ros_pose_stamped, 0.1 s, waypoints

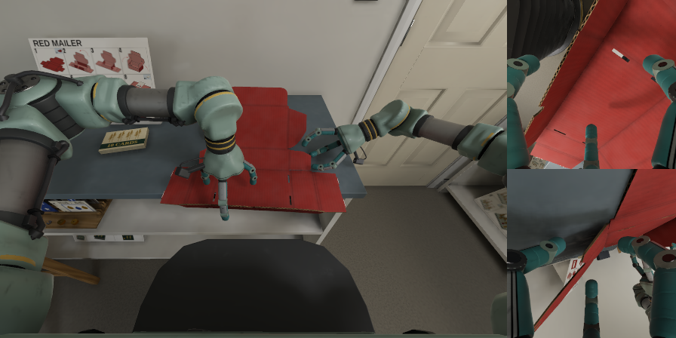R 543 -187 844, -3 84 -55, -67 39 63, 70, tips 0 -42 147, 37 22 147, -37 21 147. L 390 65 860, -7 0 -100, 50 86 -4, 128, tips 0 72 147, 62 -36 146, -63 -36 147. Base. Head 0 49. Camera 104 -1 1275, 66 0 -75, 0 -100 0
right_pose: {position: {x: 0.5428, y: -0.1867, z: 0.8438}, orientation: {x: -0.324, y: 0.818, z: 0.448, w: 0.161}}
right_gripper: {position: 0.0695}
right_thumb: {thumb_x: 0.0000, thumb_y: -0.0425, thumb_z: 0.1468}
right_index: {index_x: 0.0372, index_y: 0.0216, index_z: 0.1468}
right_middle: {middle_x: -0.0370, middle_y: 0.0214, middle_z: 0.1469}
left_pose: {position: {x: 0.3903, y: 0.0652, z: 0.8596}, orientation: {x: -0.261, y: -0.965, z: 0.009, w: 0.033}}
left_gripper: {position: 0.1285}
left_thumb: {thumb_x: 0.0000, thumb_y: 0.0720, thumb_z: 0.1467}
left_index: {index_x: 0.0623, index_y: -0.0361, index_z: 0.1463}
left_middle: {middle_x: -0.0628, middle_y: -0.0365, middle_z: 0.1468}
base: {forward: 0.0000, left: 0.0000, turn_left: 0.000}
head: {pan: 0.001, tilt: 0.849}

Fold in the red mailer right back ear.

right_pose: {position: {x: 0.5427, y: -0.1867, z: 0.8447}, orientation: {x: -0.324, y: 0.818, z: 0.448, w: 0.161}}
right_gripper: {position: 0.0696}
right_thumb: {thumb_x: 0.0000, thumb_y: -0.0424, thumb_z: 0.1466}
right_index: {index_x: 0.0373, index_y: 0.0214, index_z: 0.1468}
right_middle: {middle_x: -0.0370, middle_y: 0.0216, middle_z: 0.1468}
left_pose: {position: {x: 0.3953, y: 0.0652, z: 0.8246}, orientation: {x: -0.257, y: -0.966, z: 0.008, w: 0.033}}
left_gripper: {position: 0.1281}
left_thumb: {thumb_x: 0.0000, thumb_y: 0.0715, thumb_z: 0.1466}
left_index: {index_x: 0.0621, index_y: -0.0359, index_z: 0.1463}
left_middle: {middle_x: -0.0630, middle_y: -0.0364, middle_z: 0.1470}
base: {forward: 0.0004, left: -0.0007, turn_left: 0.001}
head: {pan: 0.005, tilt: 0.846}
